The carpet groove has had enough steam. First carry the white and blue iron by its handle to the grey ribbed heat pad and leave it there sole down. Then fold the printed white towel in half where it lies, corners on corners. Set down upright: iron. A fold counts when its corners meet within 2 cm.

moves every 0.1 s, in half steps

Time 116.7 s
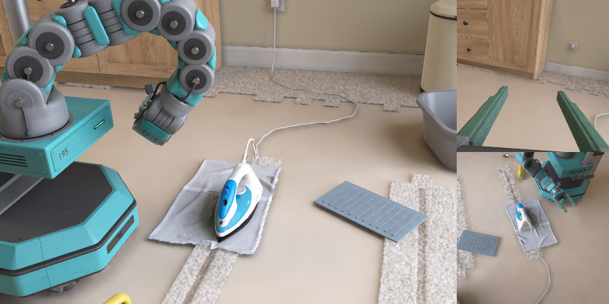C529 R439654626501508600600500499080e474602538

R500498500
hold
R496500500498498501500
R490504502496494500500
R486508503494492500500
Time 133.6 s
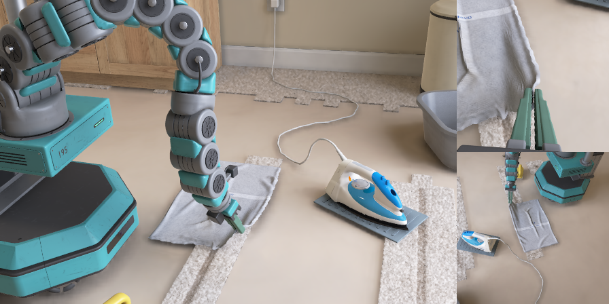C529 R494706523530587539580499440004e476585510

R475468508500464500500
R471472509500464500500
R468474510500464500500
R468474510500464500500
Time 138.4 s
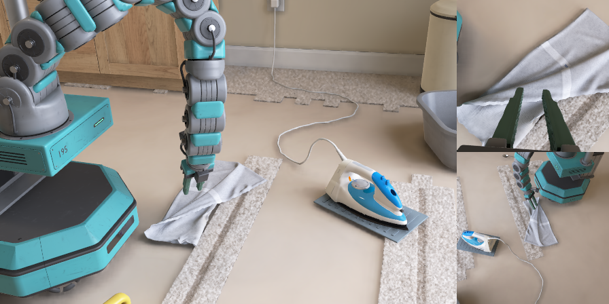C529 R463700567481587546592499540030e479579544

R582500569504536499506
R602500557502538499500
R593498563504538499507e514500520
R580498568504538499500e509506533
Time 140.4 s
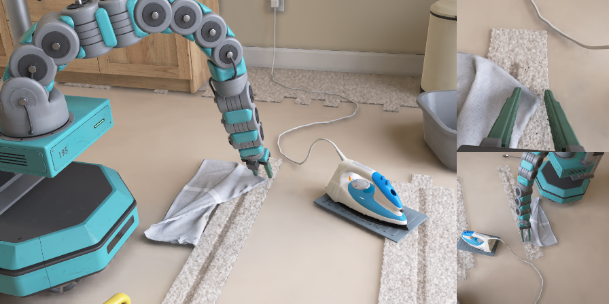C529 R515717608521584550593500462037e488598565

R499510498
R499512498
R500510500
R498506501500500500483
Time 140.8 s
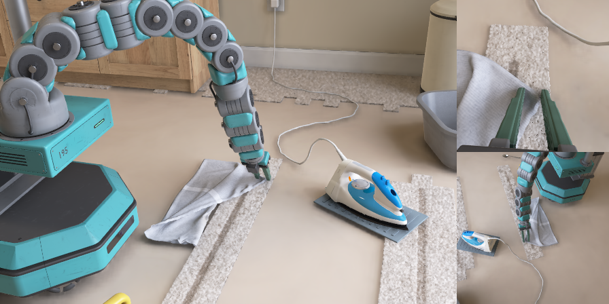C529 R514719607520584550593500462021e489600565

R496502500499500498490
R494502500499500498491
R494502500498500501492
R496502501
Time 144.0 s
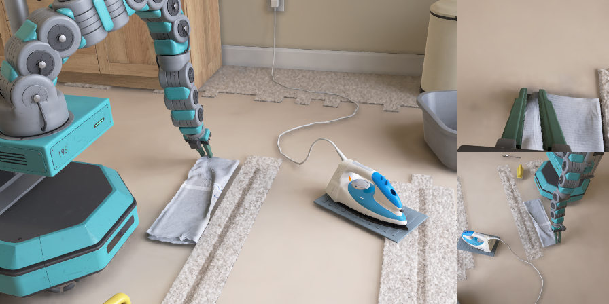C529 R468717645517586548595500468022e452596611

hold
hold
hold
hold
R489500504
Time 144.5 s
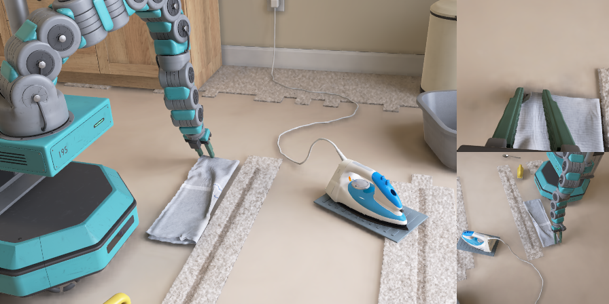C529 R468717645517586549595500467030e452596611

R477502507
R471500509
R469496510
R477478507
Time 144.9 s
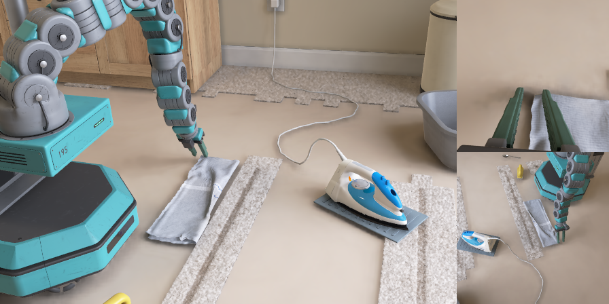C529 R462717647517586549595500468030e446596615

R487456501
R490438491
R488428481500498500500
R488428458500496500500
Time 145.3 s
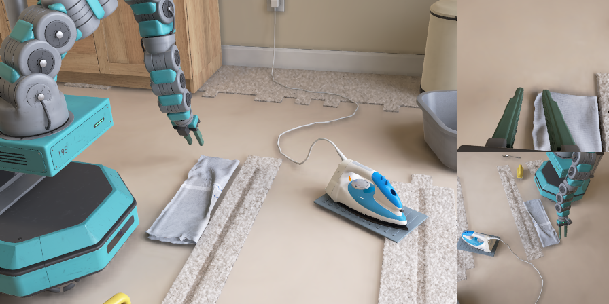C529 R459702643517586549595499468030e442584615

R484438437500492500504
R486454426500480500500
R486472420498470501511
R485478418498466501500
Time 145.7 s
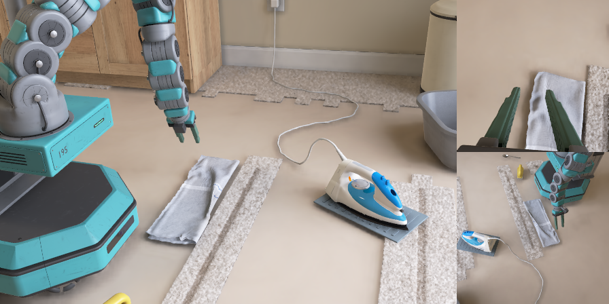C529 R456693627509586551599499484041e444574605

R485480418498466501508
R485480418498466501500
R485480418498466501507
R486480415498466501500
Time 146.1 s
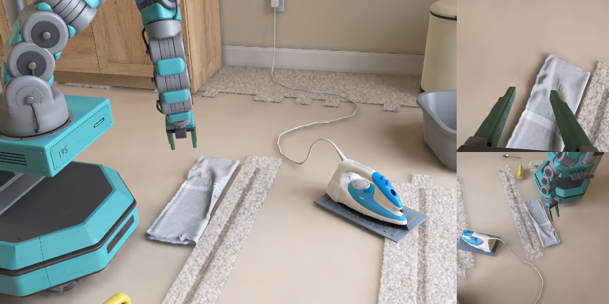C529 R453689609496586550599499510056e448571594

R487478417498466501507
R487480417497466499500
R485480418498466501508
R485480418498466501500e515494460
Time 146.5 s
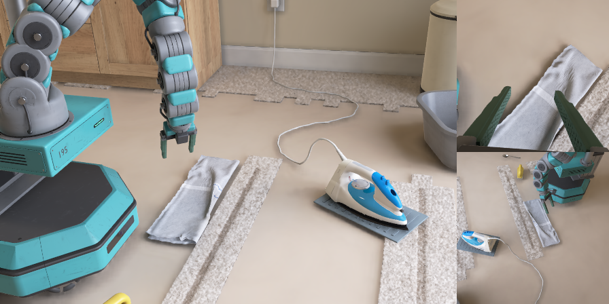C529 R450685590483587546593499536071e449570586

R487480417500466500507
R487480417500466500500
R486480415497466499500
R485478418497466499500
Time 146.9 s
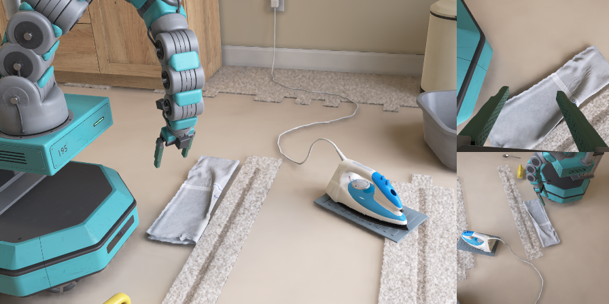C529 R446680572472588540581499559078e451570577

R485480418498468501500
R489480421498470501500
R491482428500470500500
R491484439499474498500
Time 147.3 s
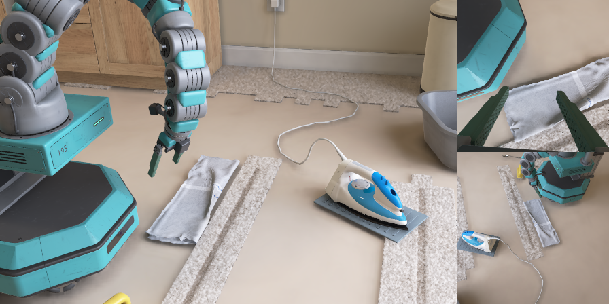C529 R444676555464588532565499576078e455567568

R492486447497478499500
R494490457498484501500
R495492470500488500500
R495494482
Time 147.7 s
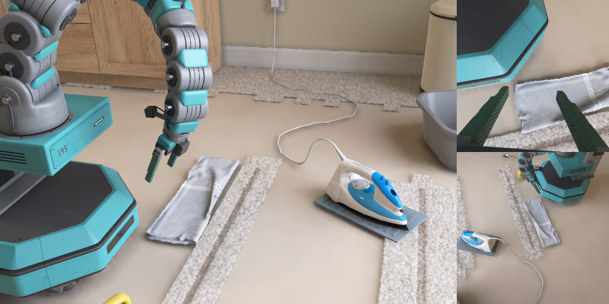C529 R443674547461588527556499583078e457565563

R498498494
hold
Re544462457
hold
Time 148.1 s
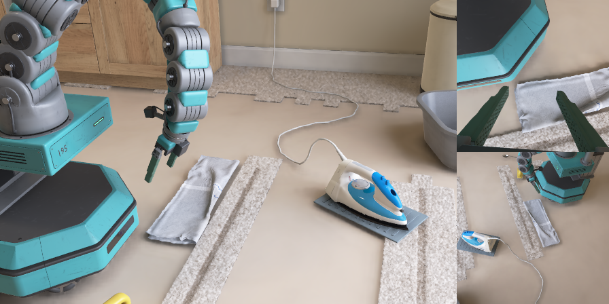C529 R443674546461588527556499583078e460562561

hold
hold
R501512497498492501495
R500528496501486502482
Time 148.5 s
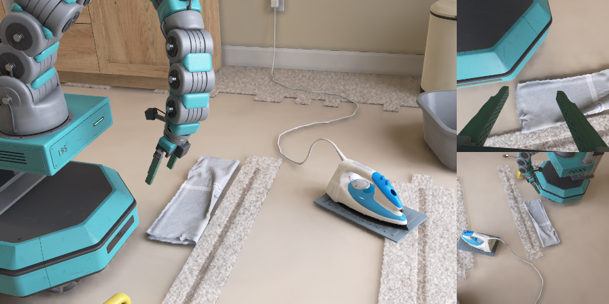C529 R443676546459588525552500585078e463561558

R499542492501480504500
R502554489501474504465e540540480
R504566488502468506500e542552475
R502570484502466506472e537564479
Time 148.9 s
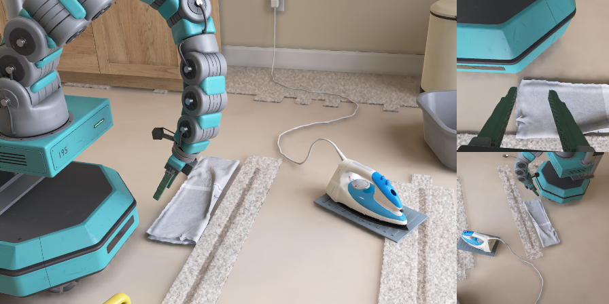C529 R443690543450585517533501594046e470571554

R497572486502464506500e530564488
R490572485501466504500e526566490
R479568491503474503500
R467560493503482501500
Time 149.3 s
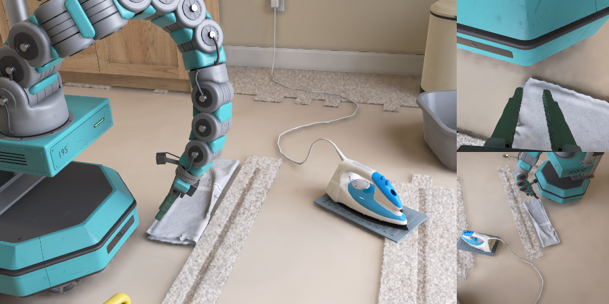C529 R439705541444582507511500599032e476587551

R463550497499490498500
R458540501
R468528500
R477518501
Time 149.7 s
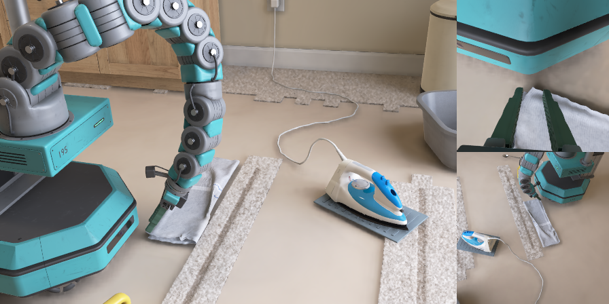C529 R432714541444583505508500600032e475596553

R486510501500500500500
hold
hold
hold
R496510501500500500494
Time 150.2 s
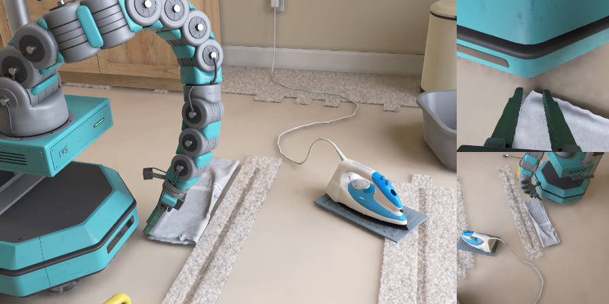C529 R430715541444583505508500600032e475598553

R491520505
R491518504
R494510500
R497502503502500499490
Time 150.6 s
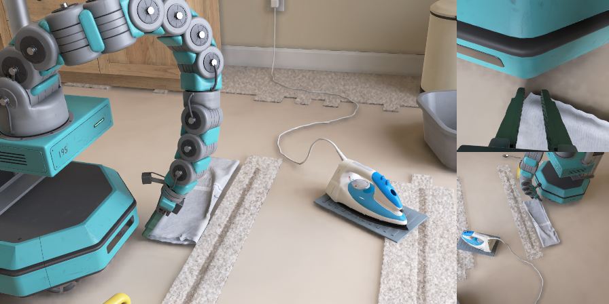C529 R429718542444583505508500600026e475601552

R500498506500500500490
R500498506499500498491
R500500506500500500492
R500498506500500500500
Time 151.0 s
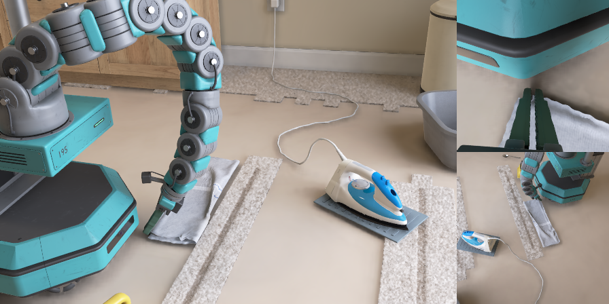C529 R429719543444583505508500600006e475601553

R500498506500500500495
R500498504
hold
hold
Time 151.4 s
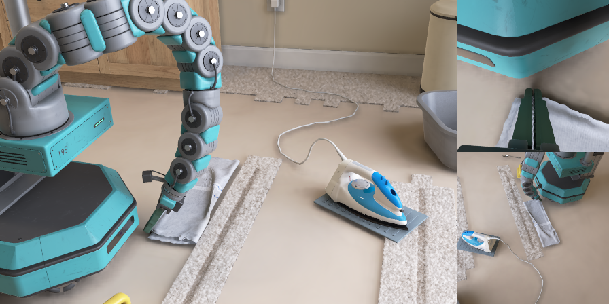C529 R429718544444583504508500600002e474601554

R511484500
R525468499
R541454495
R552446495
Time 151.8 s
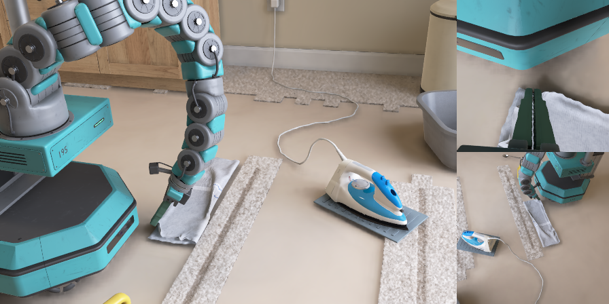C529 R436711543444583504508500600002e475595555

R559442497
R567444495e521446477
R561456496
R547472493
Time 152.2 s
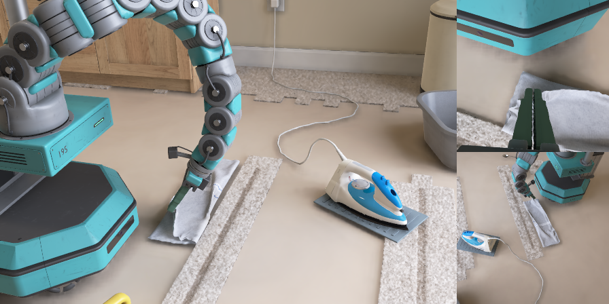C529 R449700542444583504508500600002e478583551

R498504494
R450534498
R434548500
R440552500
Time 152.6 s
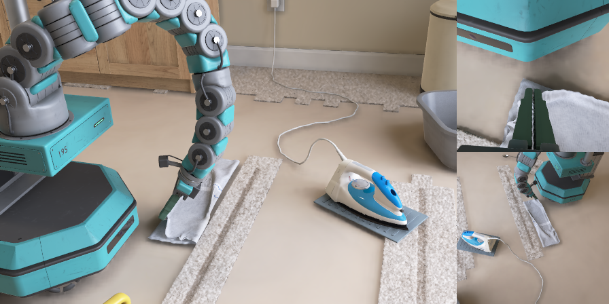C529 R439708542443582505508500600002e478589551

R451548502
R467540502
R475530501
R485522499501500497526
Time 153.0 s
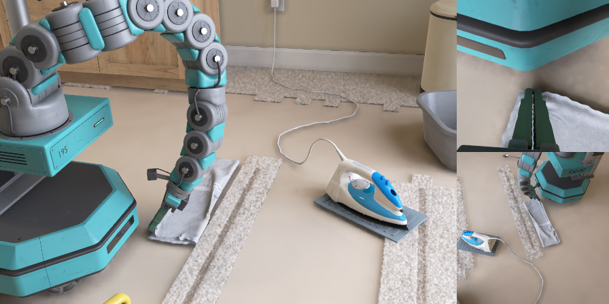C529 R432716542444583505508500600002e478598551

R493510498
R497500497
hold
hold
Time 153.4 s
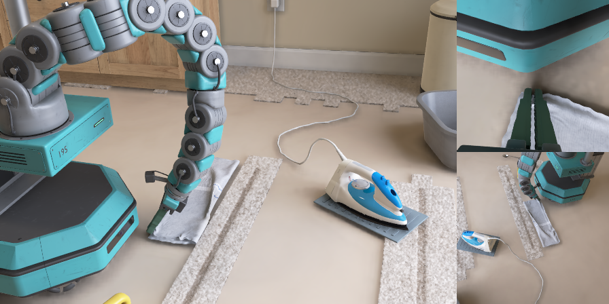C529 R431717542444583505508499600009e478600550

hold
hold
hold
hold
hold
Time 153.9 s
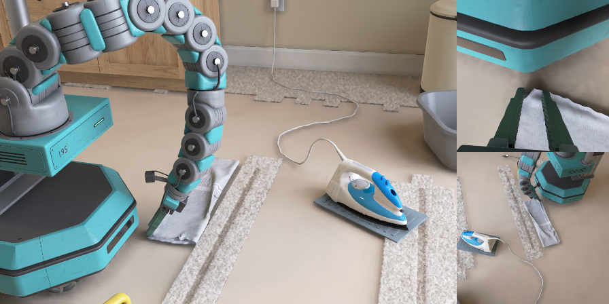C529 R431717542444583505508499600028e478599550

R489502494
R480504488
R482504481
R487502477
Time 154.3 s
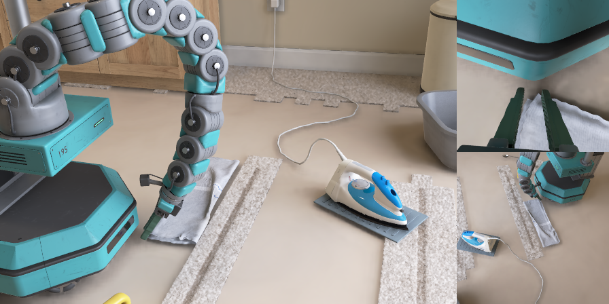C529 R428718538444583505508499600028e478601548

R489500476
R494496479
R506482483
R522468489500500500503
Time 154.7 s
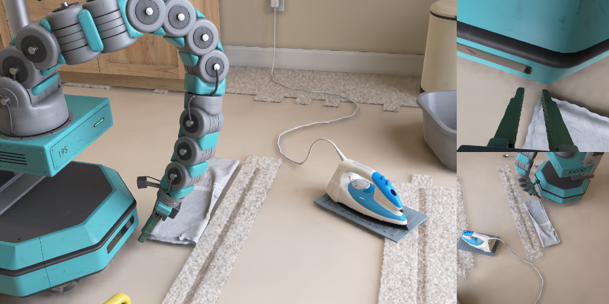C529 R428716534444583505508499600028e479600543

R540460493499508496500
R555460494497516493505e503448486
R566478498498520490500e504464477
R572496502498520490500
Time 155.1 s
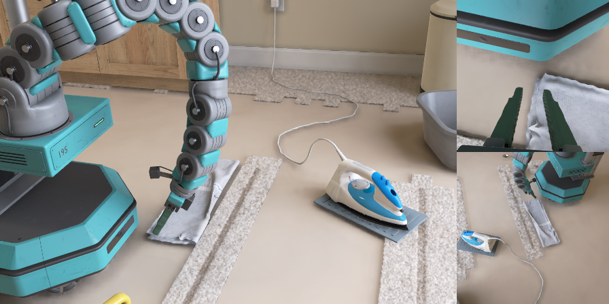C529 R441709533450586510520500598033e479590541

R563512503499518492500
R549520500500514494500
R537522496500508496500
R526516496
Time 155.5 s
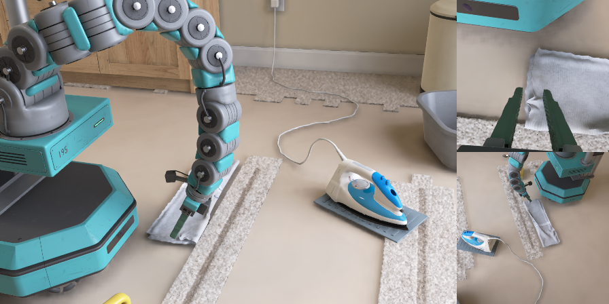C529 R451714533454588514528500596033e482591534

R512508498
hold
R500500500499500498500
hold
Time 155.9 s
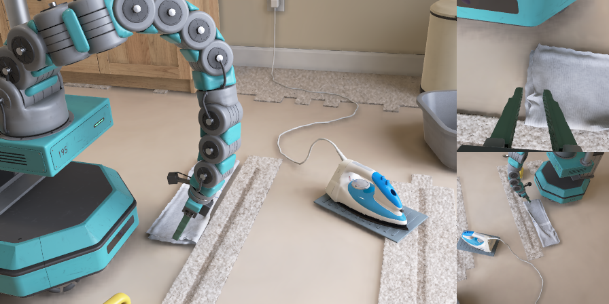C529 R452714533455588514528500596033e482592533

R500502500500500500491
R503510501
R506520500
R504518500
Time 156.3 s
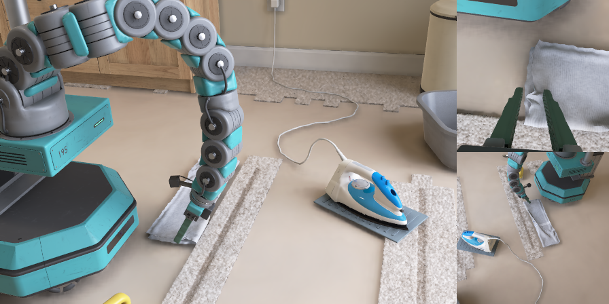C529 R453718533454588514528500596029e482595531

R502510499
R501502502499500498492
R501500504499500498490
R501498504500500500492
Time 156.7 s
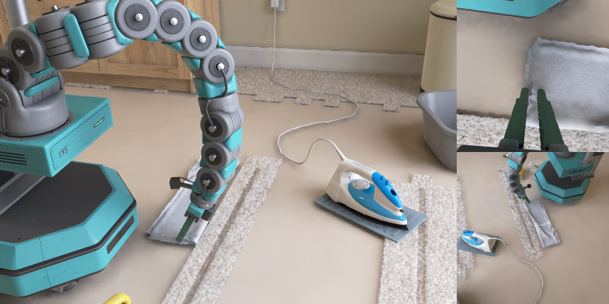C529 R453718534455588513528500596009e482596531

R502498506502500499493
R500500506
R500500504500500500495
R501498504
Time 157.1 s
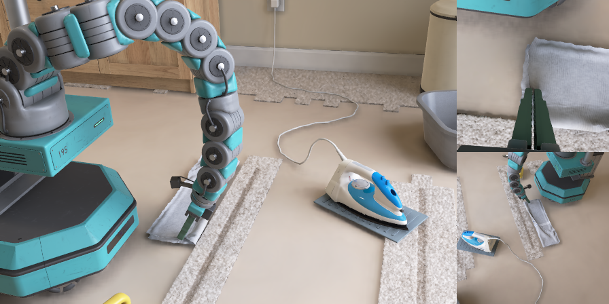C529 R454718535455588514528500596002e482596532

hold
hold
hold
R503498492
R508496486
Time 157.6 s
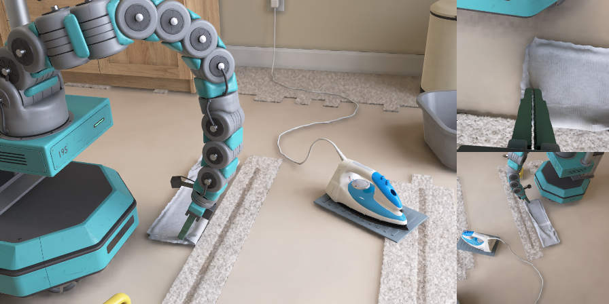C529 R454718534454588514528500596002e483596531

R509496484
R507498484
R505498490
hold
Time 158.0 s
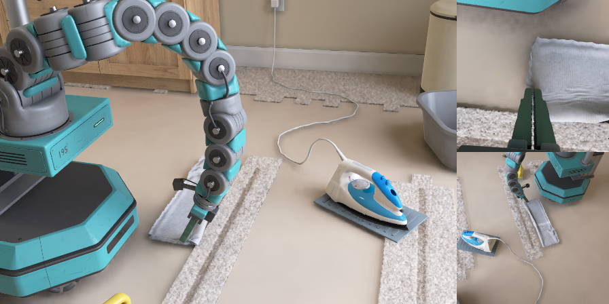C529 R456718531455588514529499596002e483595527

hold
hold
R499496498499500498519
R499496496
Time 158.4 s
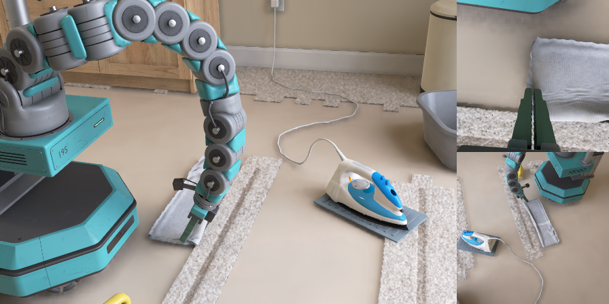C529 R456718531455588514528500596002e483595528

hold
hold
hold
hold
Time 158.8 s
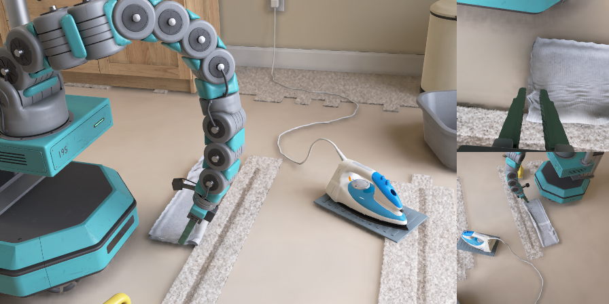C529 R456718531455588514529500596021e483595528

R500498500
hold
hold
R502478499
R506458498
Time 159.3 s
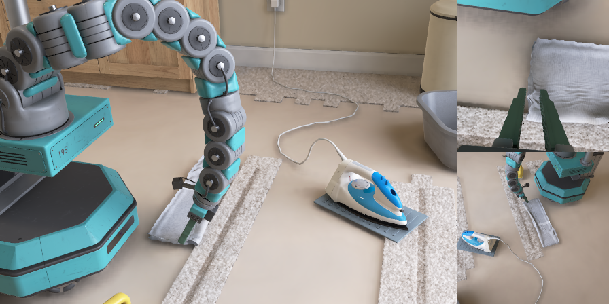C529 R456716531455588514529500596021e483593529

R510442503
R513432512501502502521
R523426532501508502500
R530430550501514502540
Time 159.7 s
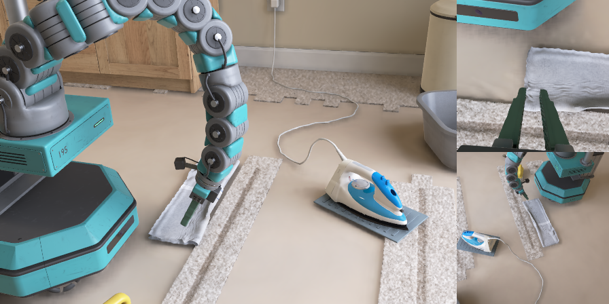C529 R459702534456588515531500595021e482580535

R536440565501516502500
R536452576501516502540
R538460582500516500540
R540460581502516499534e491476542
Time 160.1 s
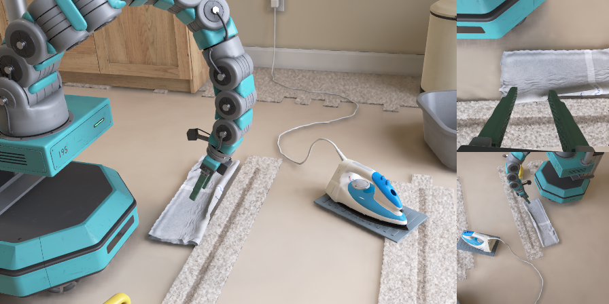C529 R468691549458588519542501591055e481570545

R538462575503516501500
R532468567503514501500
R525472559502512499500
R524476551502510499500
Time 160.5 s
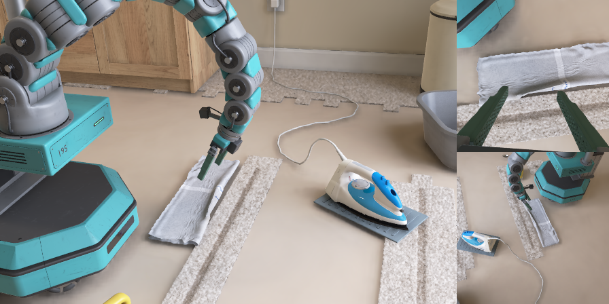C529 R475683564460588524551500586080e479565553

R520482540502508499500
R513486529502506499500
R507490517
R502496506500502500500
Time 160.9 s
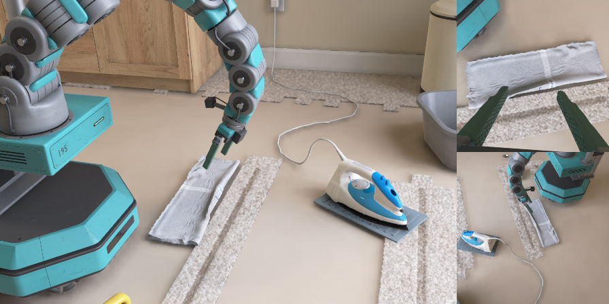C529 R479680571461588526555500584080e479563556

hold
hold
R497506514500504500491
R494514534500510500476
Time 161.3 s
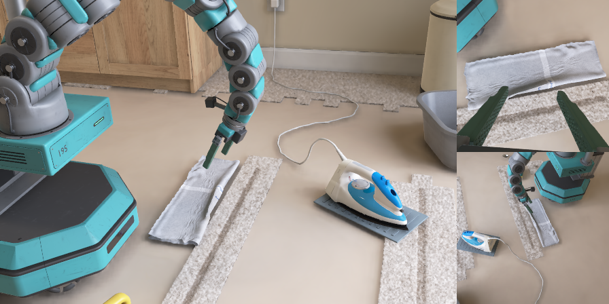C529 R478681573461588526557500582080e479564556

R492522552500514500500
R490528564502518499460
R487532576502522499460
R488534584499524498460
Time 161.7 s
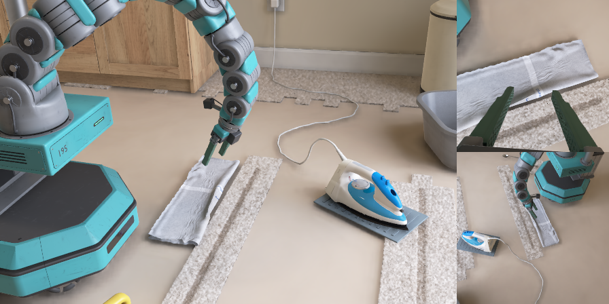C529 R476688587465588532567500574057e478569564

R490536590499524498460
R488538591502524499460
R489538588502524499461
R489538588501524497500
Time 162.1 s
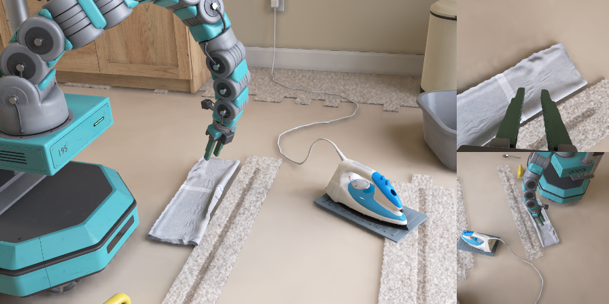C529 R474697606471588537579501561021e476576576

R490538590501522497500
R488540586499520498500
R484540581502512499500
R485540572
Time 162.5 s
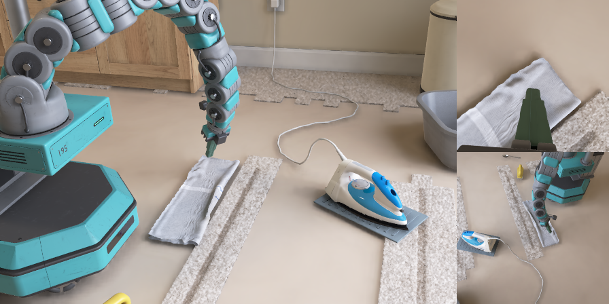C529 R471706625476588541587501549000e473585588

R483542560
R481538550
R487530539
R488526530
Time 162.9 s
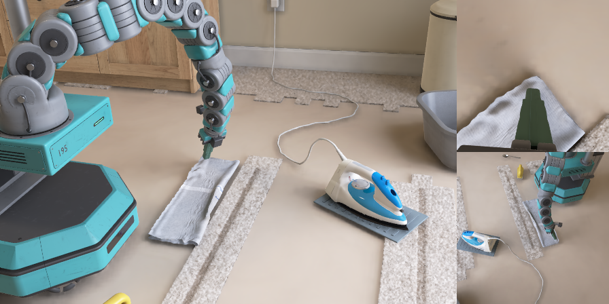C529 R467715637476588541587500549000e471594595

R487520528
R486510531
R486504531
R486500531
